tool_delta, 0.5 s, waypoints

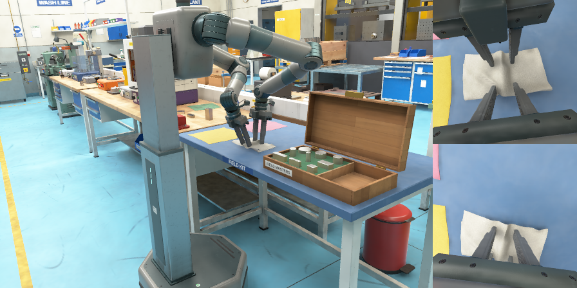R 192 550 1799, -10 99 -6, 54 0 -84, 46. L 123 547 1756, 31 93 20, 54 0 -84, 45. Base. Camera 566, -2 30 96, 100 5 0

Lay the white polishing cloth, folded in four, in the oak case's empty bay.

R500501503500500500490 L501500505500500500491 B500500500
